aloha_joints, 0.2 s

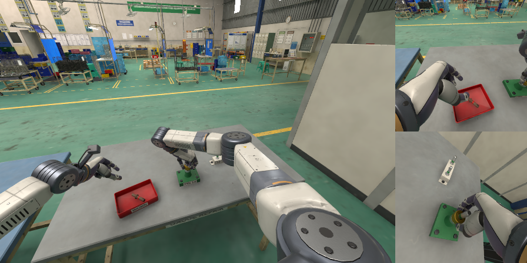R joints 73 40 -82 65 60 -114 148, 578 -411 89, 0 -1 -100, -59 -81 1, 26, tips 10 26 123, 23 68 125, 6 66 125, -10 43 56, -22 42 51. L joints 77 14 -82 75 62 -43 68, 656 -117 187, -9 -56 -82, -98 18 -1, 22, tips 15 -21 124, 15 -73 126, 6 -43 74, -10 -40 66, -22 -39 60. Torso joints 760. Base. Camera 117 -61 645, 63 -58 -52, -67 -74 0
[1.340, 0.252, -1.433, 1.316, 1.085, -0.755, 1.183, 0.23, 0.015, -0.021, 0.124, 0.015, -0.073, 0.126, 0.006, -0.043, 0.074, -0.010, -0.040, 0.066, -0.022, -0.039, 0.060, 1.276, 0.699, -1.437, 1.126, 1.056, -1.986, 2.580, 0.27, 0.010, 0.026, 0.123, 0.023, 0.068, 0.125, 0.006, 0.066, 0.125, -0.010, 0.043, 0.056, -0.022, 0.042, 0.051, 0.760, 0.000, 0.000, 0.000]

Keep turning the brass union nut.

[1.340, 0.253, -1.432, 1.316, 1.087, -0.755, 1.182, 0.23, 0.015, -0.021, 0.124, 0.015, -0.073, 0.126, 0.006, -0.043, 0.075, -0.010, -0.040, 0.066, -0.022, -0.039, 0.060, 1.274, 0.666, -1.415, 1.044, 1.093, -2.016, 2.660, 0.11, 0.022, 0.065, 0.106, 0.021, 0.044, 0.116, 0.005, 0.046, 0.117, -0.010, 0.043, 0.056, -0.021, 0.042, 0.051, 0.760, 0.000, 0.000, 0.000]
